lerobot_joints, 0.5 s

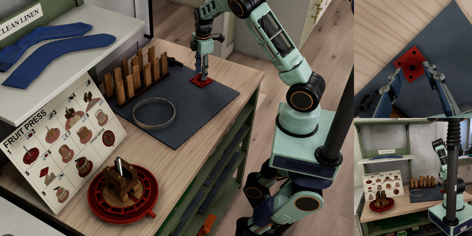R joints 12 39 -31 97 25 51 -92, 453 -298 65, 0 0 -100, -61 79 0, 50. Torso joints 386. Base. Camera 155 1094 1108, 21 -70 -68, -96 -28 0
{"j1.pos": 12.4, "j2.pos": 39.4, "j3.pos": -31.4, "j4.pos": 96.8, "j5.pos": 24.9, "j6.pos": 51.2, "j7.pos": -91.6, "grip.pos": 37, "t1.pos": 386.4, "forward.pos": 0.0, "left.pos": 0.0, "turn_left.pos": 0.0}

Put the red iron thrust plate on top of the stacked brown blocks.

{"j1.pos": 13.0, "j2.pos": 41.0, "j3.pos": -30.3, "j4.pos": 97.4, "j5.pos": 25.7, "j6.pos": 48.8, "j7.pos": -92.1, "grip.pos": 37, "t1.pos": 386.4, "forward.pos": -0.1, "left.pos": 0.2, "turn_left.pos": 0.0}
